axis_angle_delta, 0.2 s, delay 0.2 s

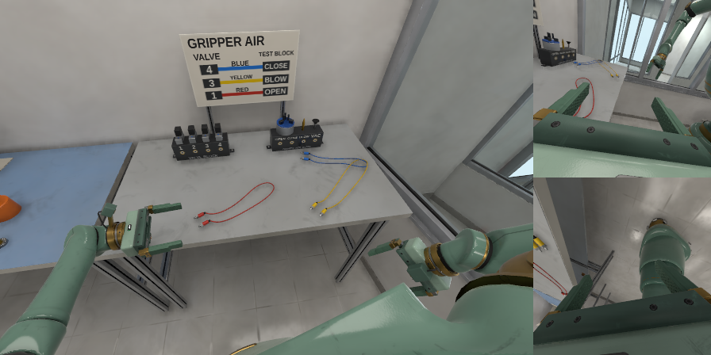R 177 -413 58, 29 38 -88, -89 -24 -39, 110. L 472 83 150, -9 -99 -7, -100 9 0, 110. Base. Camera 100 -30 653, 64 -25 -72, -37 -93 0

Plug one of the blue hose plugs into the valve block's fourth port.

right position: 5.7 -4.7 4.8; rotation: -0.56 -0.53 0.63 61.0
left position: 0.0 0.0 0.0
base: 0.0 0.0 0.0
